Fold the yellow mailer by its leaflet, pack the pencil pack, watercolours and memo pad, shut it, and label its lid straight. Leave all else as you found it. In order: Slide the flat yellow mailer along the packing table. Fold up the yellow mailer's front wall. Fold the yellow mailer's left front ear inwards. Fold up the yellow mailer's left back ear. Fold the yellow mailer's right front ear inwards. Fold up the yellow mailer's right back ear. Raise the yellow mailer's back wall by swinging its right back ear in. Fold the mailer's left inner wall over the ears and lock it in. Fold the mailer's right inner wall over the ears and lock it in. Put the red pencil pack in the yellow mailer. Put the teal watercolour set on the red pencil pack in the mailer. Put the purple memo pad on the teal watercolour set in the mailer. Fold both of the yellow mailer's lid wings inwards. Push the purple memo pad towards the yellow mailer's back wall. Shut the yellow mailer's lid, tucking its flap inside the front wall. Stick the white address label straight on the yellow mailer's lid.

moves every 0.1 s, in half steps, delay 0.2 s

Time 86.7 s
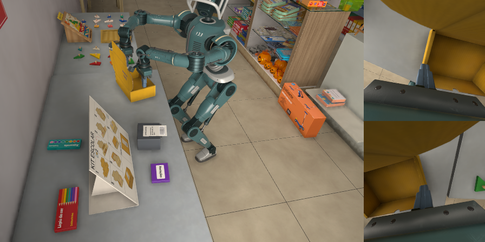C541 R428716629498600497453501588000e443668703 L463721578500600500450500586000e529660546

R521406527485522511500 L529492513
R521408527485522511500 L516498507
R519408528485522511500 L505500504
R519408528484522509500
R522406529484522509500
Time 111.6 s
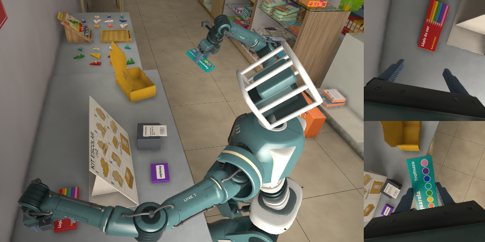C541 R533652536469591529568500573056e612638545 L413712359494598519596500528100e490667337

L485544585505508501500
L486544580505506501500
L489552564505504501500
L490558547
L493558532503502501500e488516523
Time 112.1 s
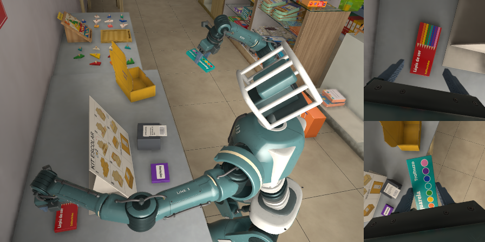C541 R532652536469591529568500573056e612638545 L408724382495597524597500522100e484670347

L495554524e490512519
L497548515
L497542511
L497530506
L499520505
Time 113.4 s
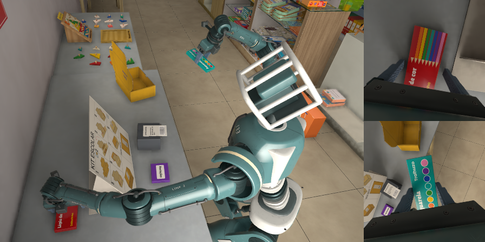C541 R532652536469591529568500573056e612638545 L407743390495596526598500521100e480677355

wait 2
L500500500500500500497
hold
L500500500500500500497
L500500500500500500497
hold
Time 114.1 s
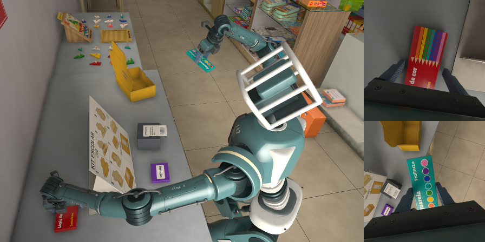C541 R532652536469591529568500573056e612638545 L406743390495596526598500521097e480677355

L500500500500500500497
hold
L500500500500500500497
hold
L500500500500500500497
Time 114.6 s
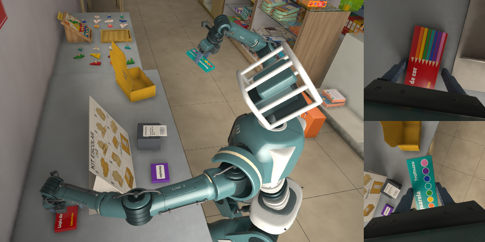C541 R532652536469591529568500573056e612638545 L406743390495596526598500521091e480677355

hold
L500500500500500500497
hold
L500500500500500500497
hold
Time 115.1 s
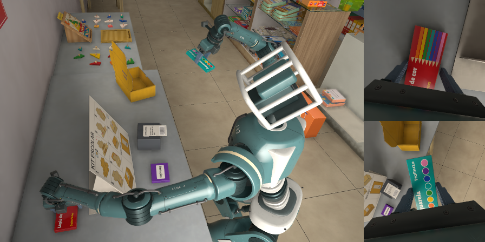C541 R532652536469591529568500573056e612638545 L406743390495596526598500521082e480677355

L502500499500500500497
hold
L500500500500500500497
hold
L500500500500500500497
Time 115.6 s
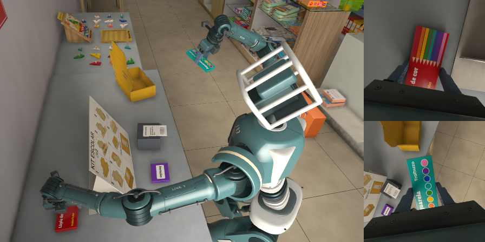C541 R532652536469591529568500573056e612638545 L407743390495596526598500521076e481677355

L500500500
hold
L500500500500500500497
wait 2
R504506502500502500500 L501488497
R507514508497506499500 L501474495
R513524515496512498500 L503454489
R518532519496516498500 L504438486
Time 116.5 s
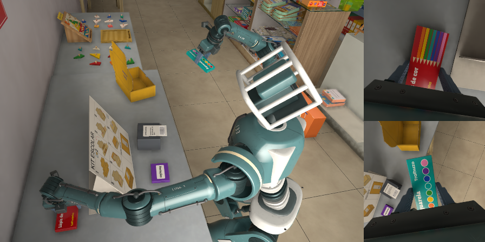C541 R533653536470591529569500572056e612638545 L407741390494596526598500521074e481677355

R522536522495518499500 L504422484498500501500
R523538524495520499500 L507412484498500504500
R523542524495520499500 L509404483499498505500
R522540522495520499500 L509400483499498505500e513460479
R523540524494520497500 L508396486497498506500e512464484
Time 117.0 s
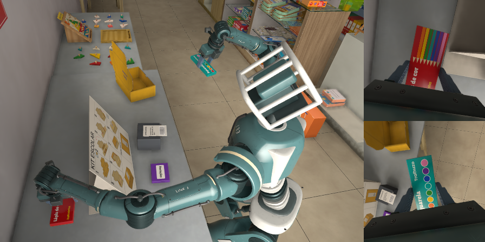C541 R538662542476593529580502560056e616643547 L408722386493597524598502521074e483671349

R523542524495520496500 L509396488497500506500e510468490
R523540524496520498500 L511398491498500508500e507468492
R523542524495520499500 L511396496498502508500e508468498
R523540524494520497500 L514396504497504511500e505468501
R523542524494520497500 L516398512498504513500e506468503
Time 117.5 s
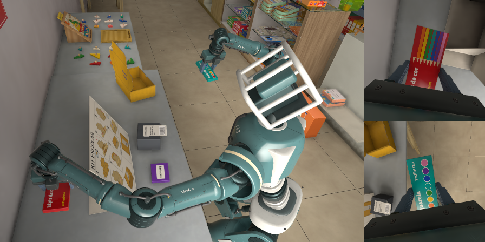C541 R544673549483595528590503544056e621648549 L411694383486596522597509522074e486662345

R521540525495520499500 L518398515498506513500e507466508
R523540524495520499500 L520400518498506513500e504464511
R523540524494520497500 L529412527498508513500
R523540524495520496500 L541428539499508510500
R523540524496520498500 L554446550500510507500
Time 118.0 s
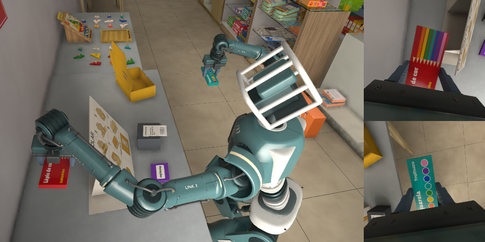C541 R550685555490596524596503526056e626654551 L415667386476595521596521517074e487652346

R523540524495520499500 L566460561502510503500
R523540524495520499500 L572468565502510503500
R523542524495520499500 L574474568502510503500e504488500
R520538523495520499500 L577480569503512501500e504486502
R519534521496518498500 L580488567503512498500e500490507
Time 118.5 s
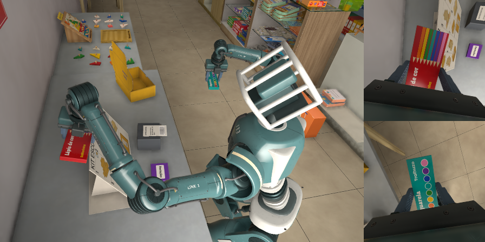C541 R556696562497598521600502508056e631659551 L432655401472593524596527508074e489649346

R514526517496512498500 L581498564504510495500e498494508
R510518510497508499500 L583506563505508493500e500494507
L584508565505508493500e499492510
L584508565505510493500
R500498500500500500500 L584508565505510493500
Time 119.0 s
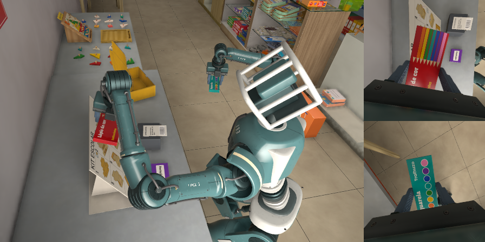C541 R560703566501598517600500495056e633662551 L453653419477593529597524501074e489646347

R500500500 L583510563503510494500
L581510560504508495500
L573508555504508495500e497484523
L554504541504506495500e499484519
L536502526502504496500
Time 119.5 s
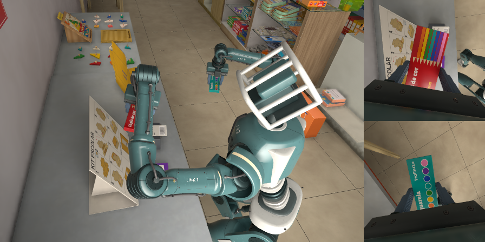C541 R560703567501598517600500495056e634662551 L475656436484593534598519494074e487644353

L517502513
L505500504
hold
hold
hold
hold
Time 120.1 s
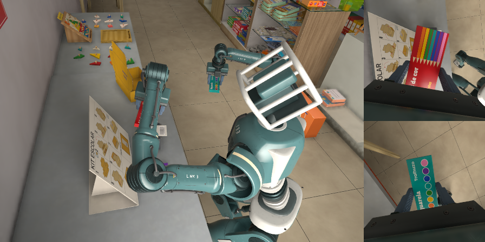C541 R560703566501598517600500495056e634662551 L482657441487593535598517491074e487642356

B500499501
L500500500 B501497502
B502495503
B502493505
B502491506
B503489508
B504488509
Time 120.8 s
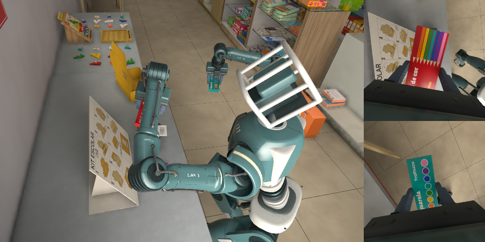C541 R559703568500598517600500496056e633662554 L482657442486593535598517492074e488642357

B505486510
B505484511
B505482513
B506480514
B507478515
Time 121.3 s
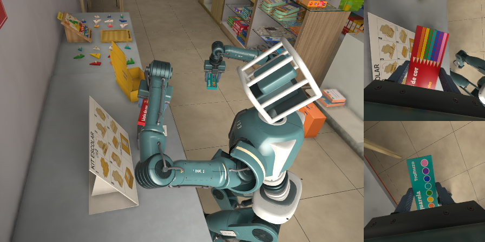C541 R556703574500598517600500500056e631662562 L484657445485593535598517496074e493642360

B507477516
B508475518
B508474519
B509472520
B509471521
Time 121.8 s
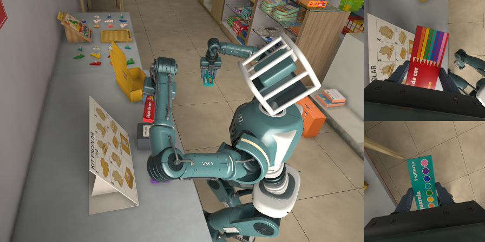C541 R551703583499598517600500505056e626662575 L486657450483593534598517502074e500642366

B510469522
B510468522
B510467523
B511466524
B511465525
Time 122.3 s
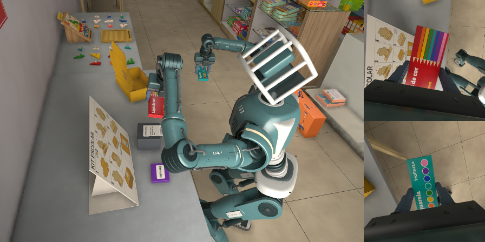C541 R543703595497598517599500513056e618662594 L489657458481593532598517509074e510642375

B512464526
B512463527
B512462527
B512461527
B512461528
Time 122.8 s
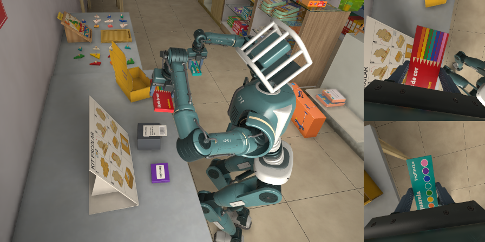C541 R532703608496598517597500523056e607662614 L492657466477593530597517519074e520642386

B513460528
B513460529
B513460529
B513460529
B513459529
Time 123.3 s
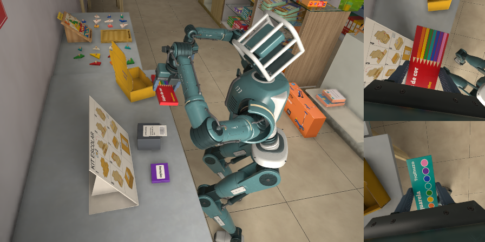C541 R519703622494598516594500533056e593662636 L493657477474593528594517529074e530642400

B513459529
B513459529
B513459529
B513460529
B513460528
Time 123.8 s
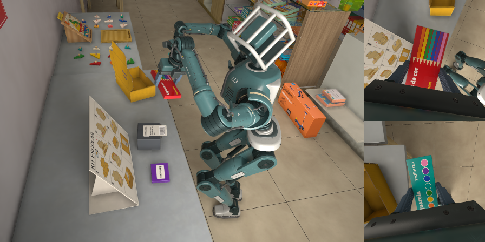C541 R504703635492598516590500543056e576662656 L494657487472593525590517539074e539642415

B513460528
B513461528
B512462527
B512463526
B512463526
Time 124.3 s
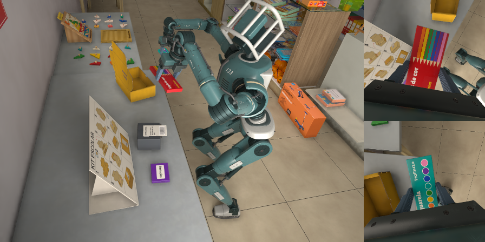C541 R487703646491599515585500552056e557662675 L494657498469593521586517548074e546642431

B511464526
B511465525
B511466524
B511467523
B510468523
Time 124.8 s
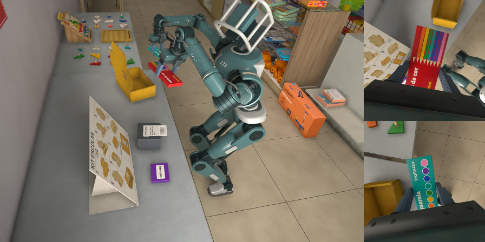C541 R472703654489598514580500561056e538662690 L493657508467593518581517557074e552642446

B509470522
B509471521
B509472519
B508474518
B507476517
